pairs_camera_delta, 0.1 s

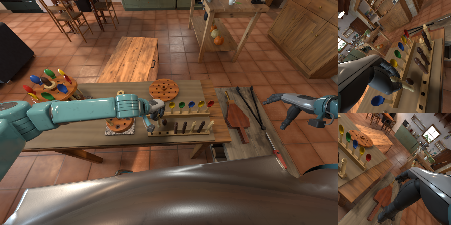R 432 6 484, 0 52 85, -13 -85 52, 96, tips 15 -12 123, 21 106 124, 4 106 125. L -53 19 568, 0 52 85, -58 70 -42, 11, tips 15 -33 124, 22 -58 126, 4 -59 125. Base. Camera 682, 0 -52 -85

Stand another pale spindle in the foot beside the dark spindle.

R: position x=+0 y=+0 z=+0 | L: position x=-44 y=-29 z=-2 rotation rx=+0.0 ry=+2.6 rz=+4.3 grip=-11 thumb thumb_x=+1 thumb_y=-10 thumb_z=-3 index index_x=-1 index_y=+7 index_z=-2 middle middle_x=+1 middle_y=+3 middle_z=-1
